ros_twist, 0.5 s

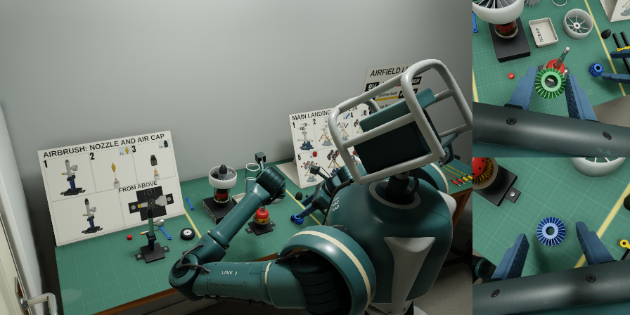R 362 -263 58, 52 23 -82, 40 -92 0, 64. L 411 -61 195, 48 -51 -71, -73 -69 0, 38. Base. Camera -145 720 885, 56 -65 -51, -73 -68 7

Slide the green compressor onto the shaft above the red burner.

right_twist: {linear: {x: 0.000, y: 0.000, z: 0.000}, angular: {x: 0.00, y: 0.00, z: 0.00}}
right_gripper: {position: 0.064}
left_twist: {linear: {x: 0.009, y: -0.053, z: 0.001}, angular: {x: 0.02, y: 0.00, z: -0.07}}
left_gripper: {position: 0.033}
cmd_vel: {linear: {x: 0.000, y: 0.000}, angular: {z: 0.000}}
